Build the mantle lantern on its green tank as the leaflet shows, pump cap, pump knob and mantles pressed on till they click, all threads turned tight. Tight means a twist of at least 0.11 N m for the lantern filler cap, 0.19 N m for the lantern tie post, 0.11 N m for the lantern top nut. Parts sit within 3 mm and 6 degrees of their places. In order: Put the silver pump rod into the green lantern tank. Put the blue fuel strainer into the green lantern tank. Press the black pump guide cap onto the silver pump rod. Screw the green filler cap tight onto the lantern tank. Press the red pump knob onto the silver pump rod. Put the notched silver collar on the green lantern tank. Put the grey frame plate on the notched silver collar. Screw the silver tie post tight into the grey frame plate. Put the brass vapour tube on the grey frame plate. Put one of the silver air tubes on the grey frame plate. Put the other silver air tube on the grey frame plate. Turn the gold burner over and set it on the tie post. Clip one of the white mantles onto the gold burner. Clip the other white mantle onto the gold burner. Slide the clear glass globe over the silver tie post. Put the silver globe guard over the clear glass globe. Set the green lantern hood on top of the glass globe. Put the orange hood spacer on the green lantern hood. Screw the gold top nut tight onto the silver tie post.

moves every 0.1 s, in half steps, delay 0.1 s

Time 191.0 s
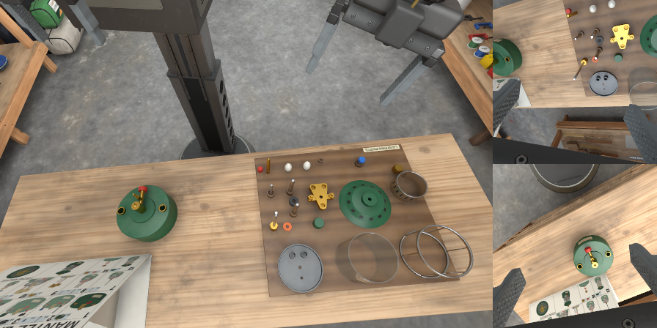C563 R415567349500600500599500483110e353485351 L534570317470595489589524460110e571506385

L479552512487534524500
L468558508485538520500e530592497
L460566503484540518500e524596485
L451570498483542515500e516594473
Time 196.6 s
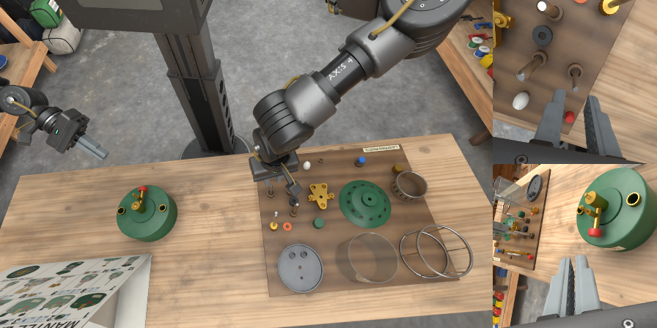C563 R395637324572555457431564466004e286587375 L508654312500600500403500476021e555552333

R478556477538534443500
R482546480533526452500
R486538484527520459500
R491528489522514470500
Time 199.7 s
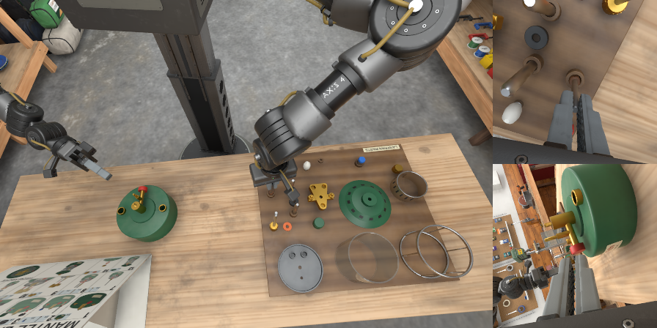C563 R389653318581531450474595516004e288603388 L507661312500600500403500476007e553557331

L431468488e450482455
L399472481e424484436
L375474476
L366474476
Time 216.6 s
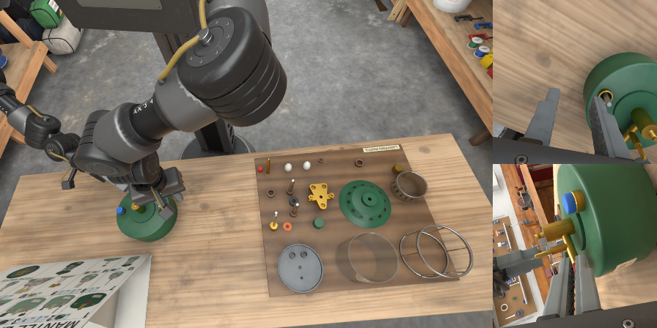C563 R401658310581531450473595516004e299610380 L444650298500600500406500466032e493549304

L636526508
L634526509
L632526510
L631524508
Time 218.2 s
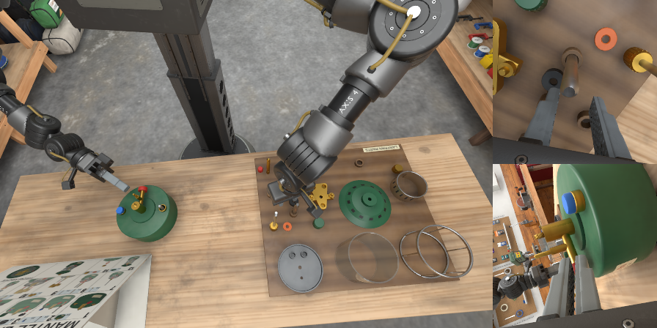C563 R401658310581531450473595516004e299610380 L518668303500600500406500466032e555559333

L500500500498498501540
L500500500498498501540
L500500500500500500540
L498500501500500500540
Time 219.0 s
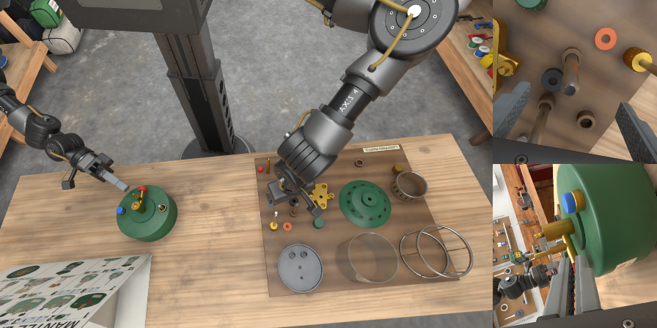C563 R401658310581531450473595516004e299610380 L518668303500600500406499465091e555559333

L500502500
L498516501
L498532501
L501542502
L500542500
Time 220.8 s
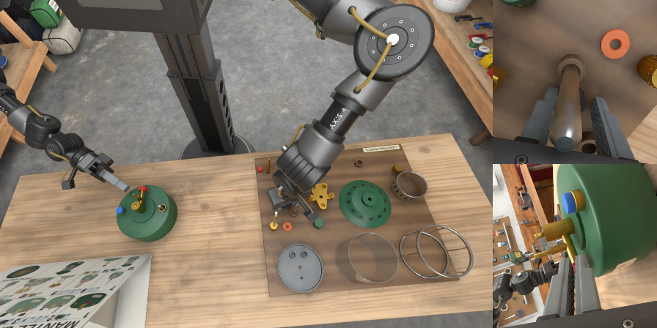C563 R401658310581531450473595516004e299610380 L518679303500600500406500465029e552566331

hold
R502502499 L500494500
R504506498 L498484501
R506510499 L500474500
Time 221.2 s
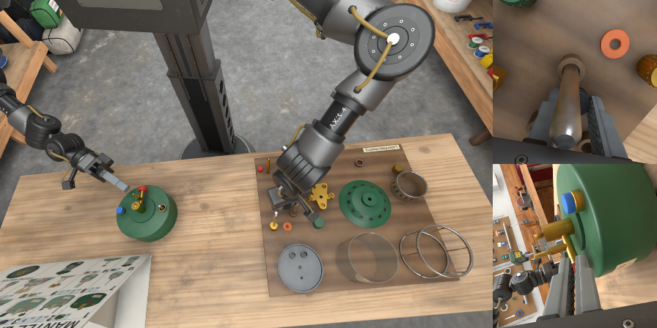C563 R402659310581531450473595516004e299610379 L518679303500600500406500465028e552566331

R508514498 L501470502
R505516497 L496460502
R504514498499500498500 L488444499500498500500
R502510499 L462438498500492500500
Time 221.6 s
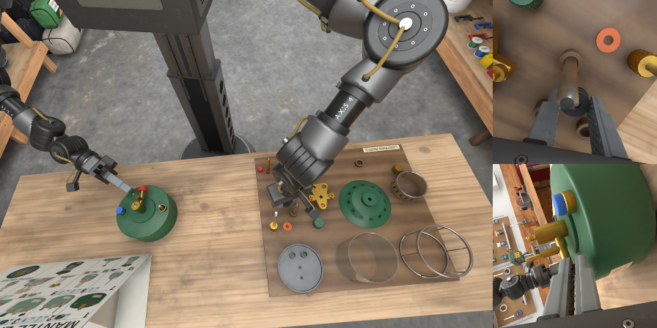C563 R403661310581531450473595516004e301612379 L518671303500600499406500465028e554562332

R500508500 L420448497500482500500e466478465
R500506500 L383462494502474499500e432488439
L364474492502472499500e413500430
R498506501 L357480491502470499500e399504430
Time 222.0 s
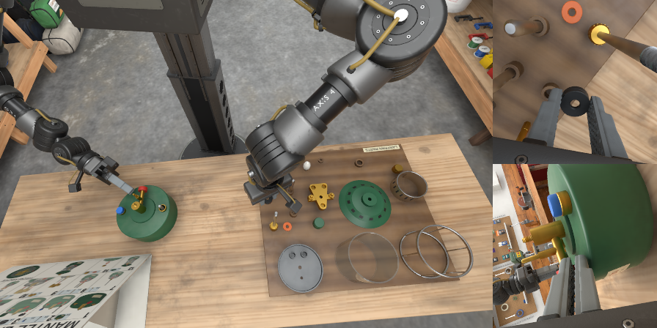C563 R403663310581530450474595516004e302613379 L501661302500600499412500453028e548558326

L357482491501470502500e390502434
R500506500 L357482491501470502500
L358482493500468500500
L360482492500468500500
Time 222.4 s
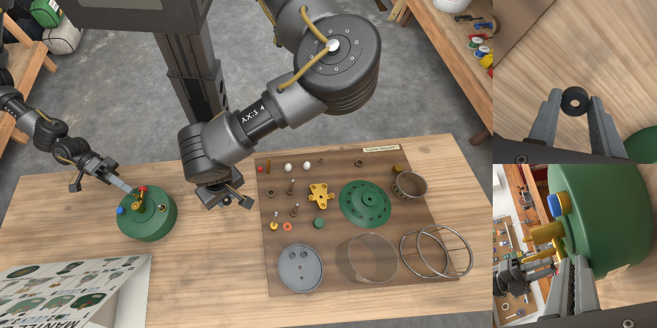C563 R403663310581530450475595516003e303613379 L472658300500600500424500435028e527558313

L362482493500470500500
L369482492500472500500
L382484493500474500500
L400488493498478501500e404496491
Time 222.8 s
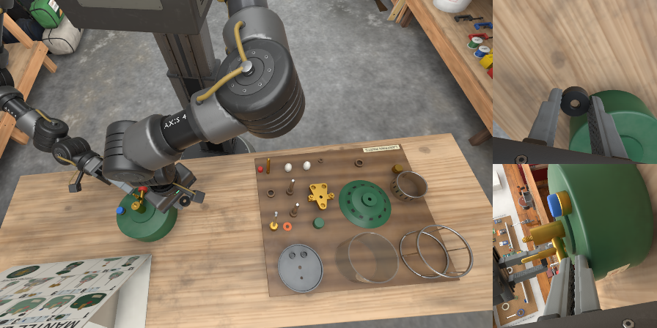C563 R403663310581530450475596516003e303613379 L444654299500600500439500421028e502560306

L419492496498482501500
L440502494499488503500
L466516498501492502500
L486520498
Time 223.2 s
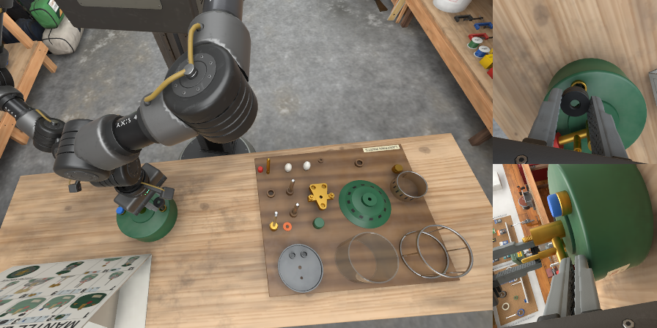C563 R403663310581530450475596516003e303613379 L429653298500600499448499414028e485560305

L495512498
hold
hold
hold
L501504497499500498500
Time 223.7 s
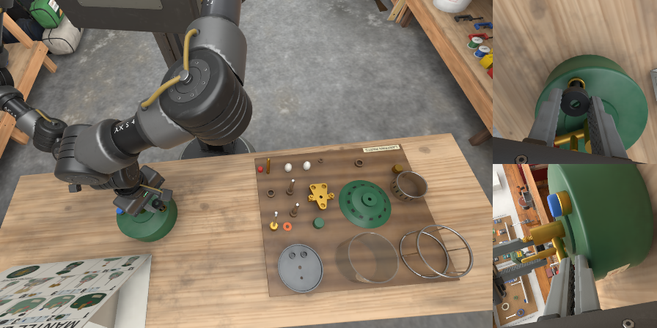C563 R403663310581530450475595516003e303613379 L428655298499600499449499414028e483562305

L503510497
L501512497
L501510497
L500508500
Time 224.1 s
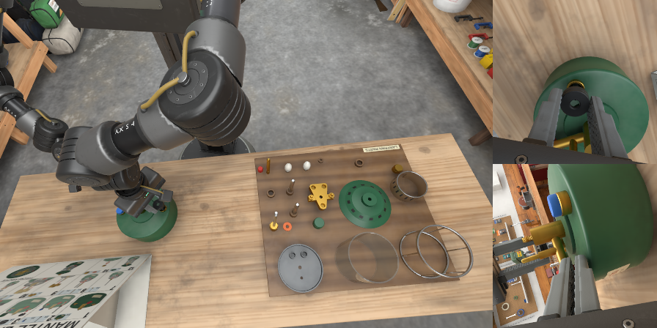C563 R403663310581530450475595516003e303613379 L428657298500600499449499414028e482563305

L500510500
L500514500
L500518500
L500520500
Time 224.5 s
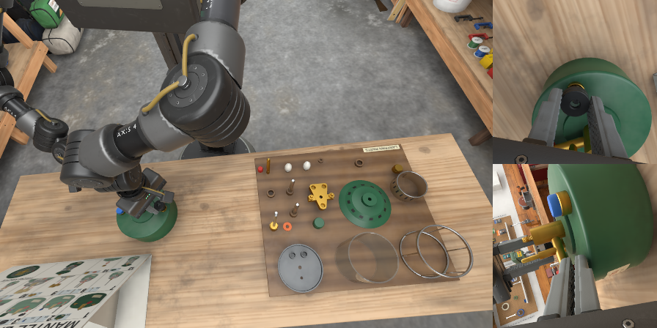C563 R403663310581530450475595516003e303613379 L428659298500600499449499414028e482564305

L500522500
L502522499
L501518497
L500512500
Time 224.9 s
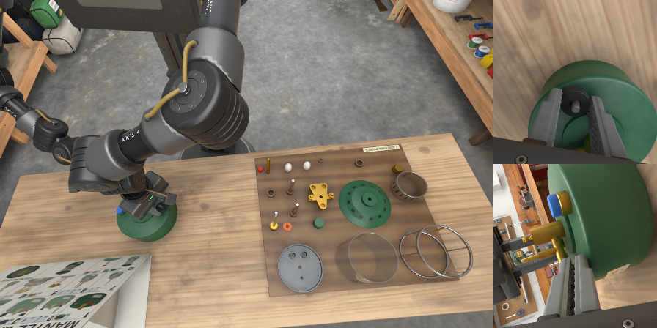C563 R403663310581530450475595516003e303613379 L428663297500600499449499414028e481567306

L500510500
L500512500
L500514500
L500516500
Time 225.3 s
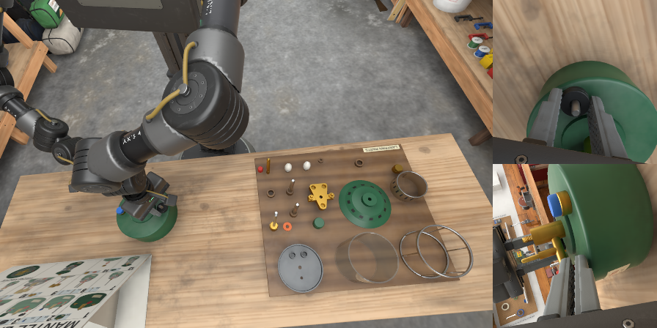C563 R403663310581530450475595515003e303613379 L428664297500600499449499414028e481568306

L500518500
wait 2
L500514500
L500508500
L500504500
L500498500
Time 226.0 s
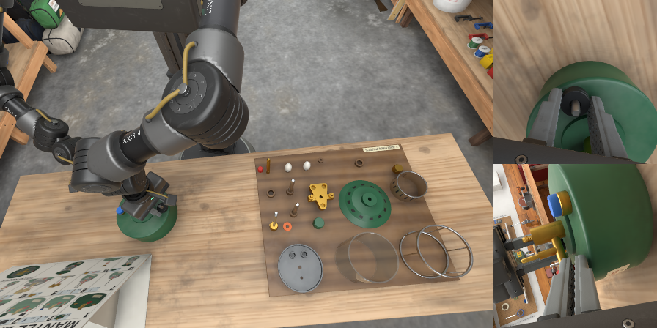C563 R403663310581530449475595515003e303613379 L428664297500600499449499414028e481568306

hold
hold
L500500500
L500504500
L500506500
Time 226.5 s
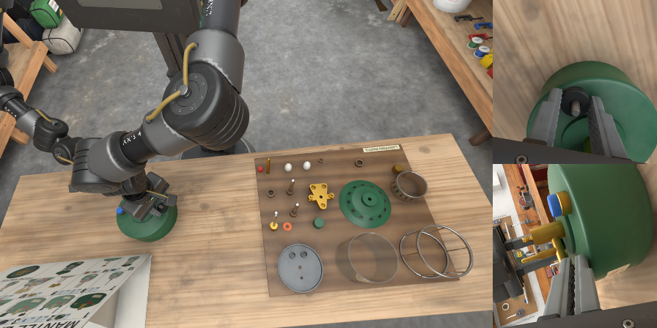C563 R403663310581530450475595516003e303613379 L428664297500600499449499414028e481568306

L500510500
L500512500
L500516500
L500518500
L500520500
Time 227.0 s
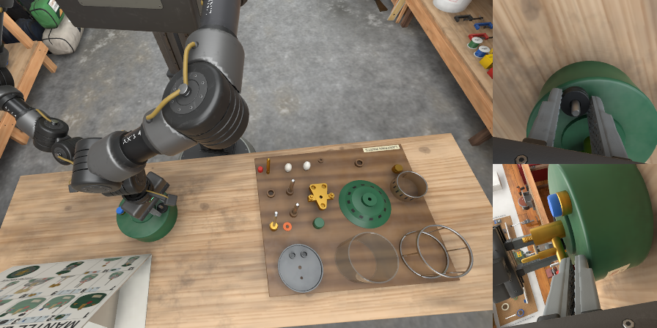C563 R403663310581530450475595515003e303613379 L428664297500600499449499414028e481568306

hold
R500506500503498501500
L500516500
L500510500
L500504500
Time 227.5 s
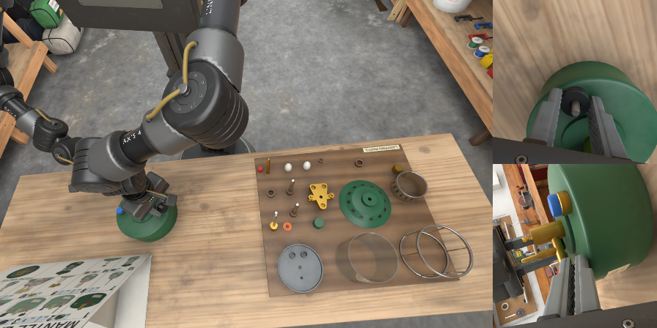C563 R403663310581530450474595516003e303612379 L428664297500600499449499414028e481568306

L500498500
hold
hold
L500500500
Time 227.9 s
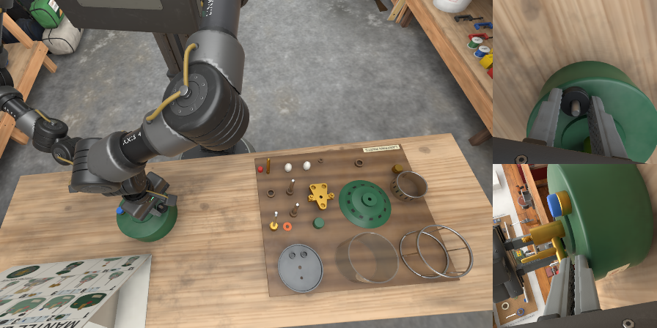C563 R403663310581530450475595516003e303613379 L428664297500600499449499414028e481568306

L500504500
L500508500
L500512500
L500514500
L500518500
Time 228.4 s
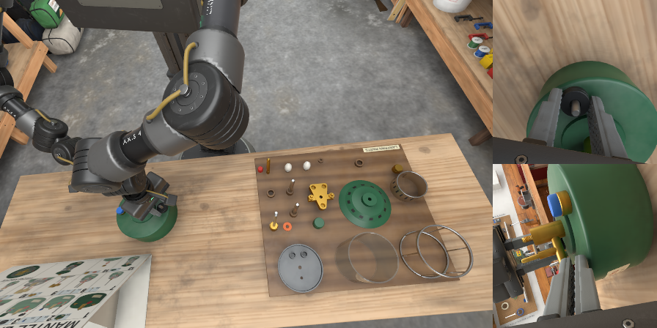C563 R403663310581530450474595516004e303612379 L428664297500600499449499414028e481568306

L500520500
L500524500
hold
hold
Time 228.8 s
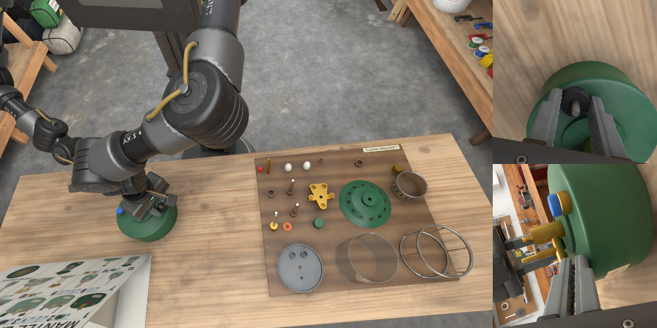C563 R403663310581530450474595516004e303612379 L428664297500600499449499414028e481568306

L500516500502500499500
L500508500
L500502500
L500498500
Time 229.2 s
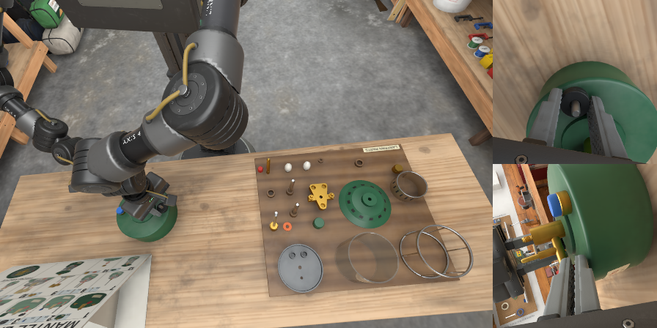C563 R403663310581530450475595516003e303613379 L428664297501600499449499414028e481568306

L500496500
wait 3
L500494500
hold
hold
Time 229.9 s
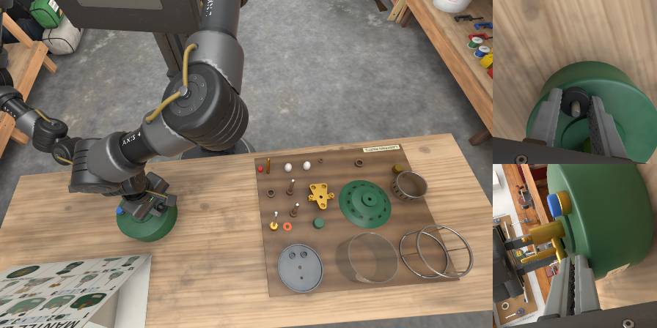C563 R403662310581530450475595516003e303612379 L428664297501600499449499414028e481568306

hold
L501496502500500500511
hold
hold
L502498499
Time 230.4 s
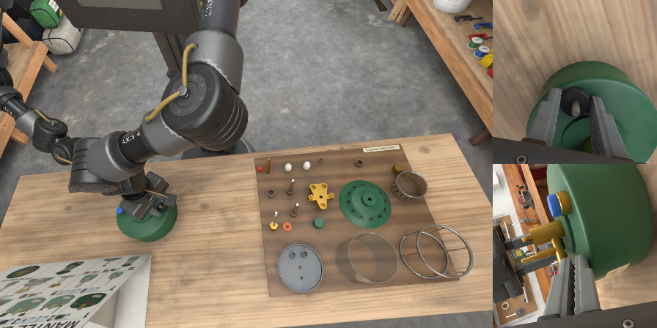C563 R403663310581530450475595516003e303612379 L428664298501600499449499414037e481568306

L502488499e505486497
L504464498e508470494
L522444496500492500500e532458492
L552436494501480502500e555444490
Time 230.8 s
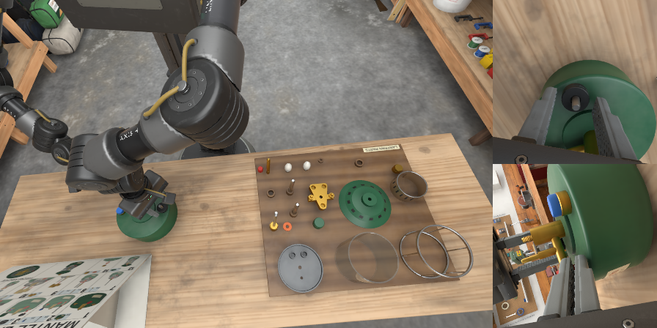C563 R403663310581530450475595516003e303612379 L428660297501600499449499414039e482565306

L589442492502466499500e586440496
L617454490502456499500e610456504
L633464487500450500500e625470513
L639468487500448500500e635474526
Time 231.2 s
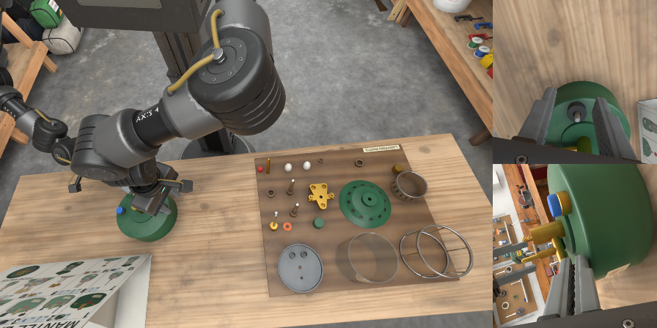C563 R403663310582530450475595516003e303612379 L444648296501600499468499405039e498554305

Re497502495 L636468488501448502500e622458532
L633466487503448501500e613454540
L635466487502448499500
L636468488500448500500
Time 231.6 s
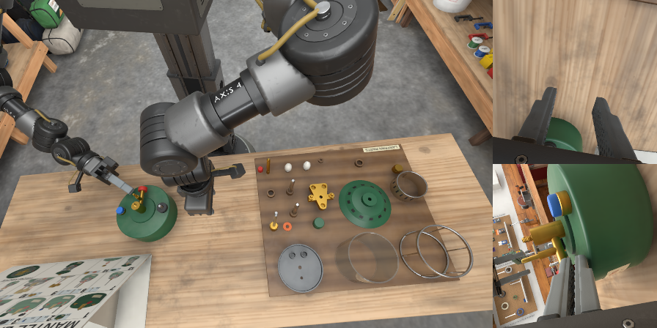C563 R403663310581530450474595516003e302612379 L471642294500600499505499400039e524547311

L637466487500448500500
L637466487502448499500e594474565
L635468487502448499500e577466562
L633468487500448500500e569472563
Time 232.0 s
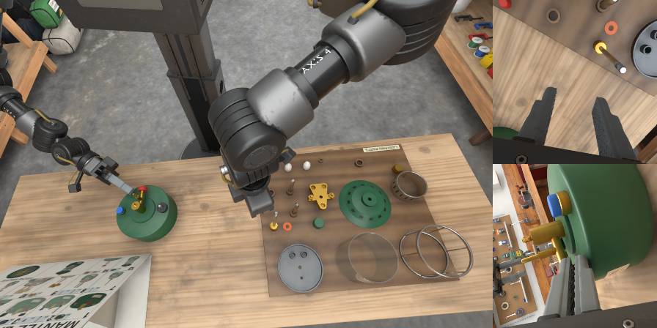C563 R403663310581530450474595516003e302612379 L499635291500600500540500409039e545543324

L633470487499448498500
L637474487499448498500
L625504489502452499500
L599554490502462499500
